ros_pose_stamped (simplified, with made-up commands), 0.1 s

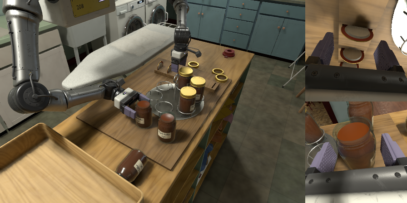R 424 -128 93, 99 0 -15, 0 -100 0, 87. L 380 294 80, 0 0 -100, 1 -100 0, 79. Base. Camera 837 -653 658, -43 65 -62, 83 56 0
right_pose: {position: {x: 0.4244, y: -0.1278, z: 0.0932}, orientation: {x: 0.758, y: -0.002, z: 0.652, w: 0.001}}
right_gripper: {position: 0.0869}
left_pose: {position: {x: 0.3801, y: 0.2939, z: 0.0803}, orientation: {x: -1.000, y: -0.003, z: 0.001, w: 0.002}}
left_gripper: {position: 0.0791}
base: {forward: 0.0000, left: 0.0000, turn_left: 0.000}

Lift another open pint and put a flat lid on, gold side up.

right_pose: {position: {x: 0.4353, y: -0.1280, z: 0.0690}, orientation: {x: 0.760, y: -0.001, z: 0.650, w: 0.001}}
left_pose: {position: {x: 0.3798, y: 0.2940, z: 0.0574}, orientation: {x: -1.000, y: -0.003, z: 0.001, w: 0.002}}
